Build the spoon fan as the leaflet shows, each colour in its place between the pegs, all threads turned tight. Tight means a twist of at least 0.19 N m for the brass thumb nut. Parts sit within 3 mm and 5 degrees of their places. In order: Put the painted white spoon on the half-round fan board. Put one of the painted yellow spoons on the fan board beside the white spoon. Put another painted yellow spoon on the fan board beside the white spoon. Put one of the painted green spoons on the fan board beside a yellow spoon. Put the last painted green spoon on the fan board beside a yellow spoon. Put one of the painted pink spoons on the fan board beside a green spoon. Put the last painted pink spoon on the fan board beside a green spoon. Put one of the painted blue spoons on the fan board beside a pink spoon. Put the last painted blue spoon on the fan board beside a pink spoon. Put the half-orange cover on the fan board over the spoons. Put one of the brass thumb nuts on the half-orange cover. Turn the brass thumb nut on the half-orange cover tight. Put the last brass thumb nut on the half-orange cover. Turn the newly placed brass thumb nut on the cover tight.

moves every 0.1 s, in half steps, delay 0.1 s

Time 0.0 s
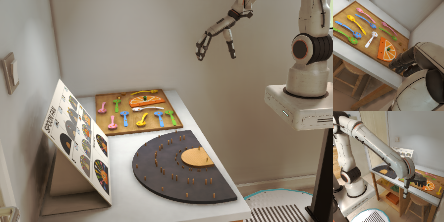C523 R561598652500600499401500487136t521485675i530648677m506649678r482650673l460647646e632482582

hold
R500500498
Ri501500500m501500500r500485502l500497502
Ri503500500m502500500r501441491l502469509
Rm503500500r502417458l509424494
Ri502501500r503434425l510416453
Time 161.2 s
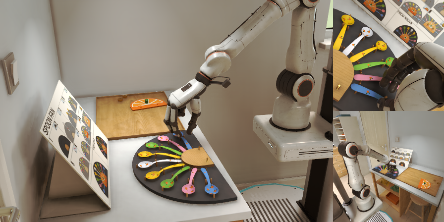C523 R516637532500600500404500473024t521544677i534589678m509590678r486558590l470555584e630521578

R462496600502520500500r500500503
R461500602502520500500
R463500602502520500500
R461500604502520500500
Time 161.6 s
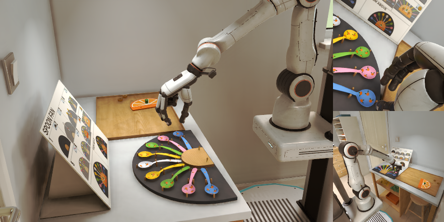C523 R508634552500600499401500487031t521540677i534593678m509593678r486558594l470555584e629521578

R463498602502518502500
R463500604502518502500
R463500602504520501500
R463500602504520501500
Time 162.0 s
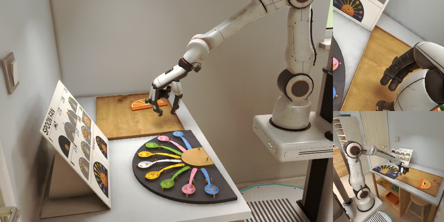C523 R499634573500600498400500501032t521540677i534593678m509593678r486558594l470555584e623521579

R461500602502520502500
R463500604502520502500
R463500604504520499500
R463500602504520501500
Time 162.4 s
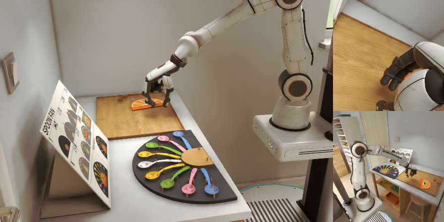C523 R490634597500600498401501517032t521540677i534593678m509593678r486558594l470555584e612523583

R461500602504520501500
R462502600502518502500
R464504597502518502500
R469508587502518502500
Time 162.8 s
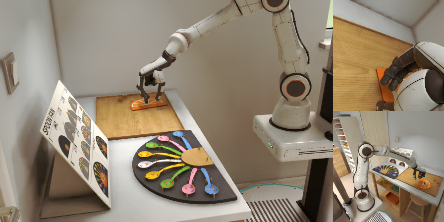C523 R481635619501600498405501531032t521540677i534593678m509593678r486558594l470555584e602527589

R473510572504516501500
R482514551504510501500
R490512530502506502500
R498506512
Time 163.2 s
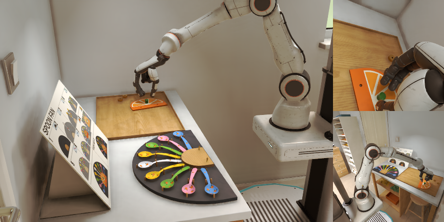C523 R476637632501600499408501539032t521540677i534593678m509593678r486558594l470555584e596530593

hold
hold
hold
hold
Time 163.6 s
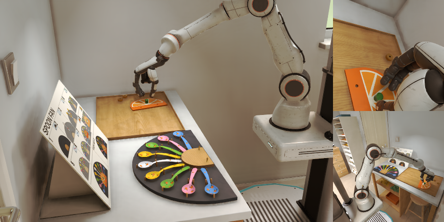C523 R475638634500600499409500541032t521540677i534593678m509593678r486558594l470555584e595530593

hold
R502496498
hold
hold
hold
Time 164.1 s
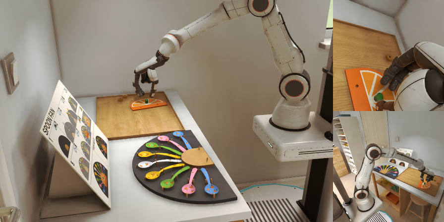C523 R475638633500600499409500541032t521540677i534593678m509593678r486558594l470555584e596530593

R502506500
R504512499
R504522499
R502526500
R502526500
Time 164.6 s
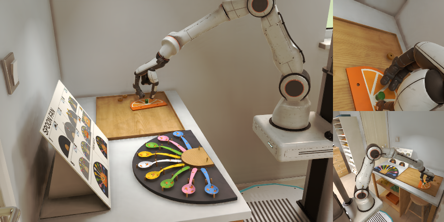C523 R475641633500600499409500541032t521540677i534593678m509593678r486558594l470555584e594531594

R502518500
hold
R502500500
hold
